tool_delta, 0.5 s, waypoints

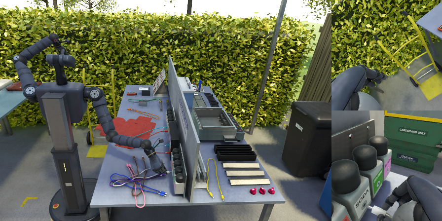R 39 1006 1097, 55 83 9, 16 0 -99, 1, tips 17 36 124, 16 58 125, 7 45 62, -10 43 55, -22 42 50. L -887 492 1928, 0 100 0, 6 0 -100, 96, tips 15 12 123, 21 -106 124, 4 -106 125, -13 -107 122, -28 -104 102. Base. Camera 1081, 2 45 89, 100 -4 0

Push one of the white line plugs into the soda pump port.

R509498507501500501499t501514495i502486494m500500500r500499500l500500500 L500500500 B500500500
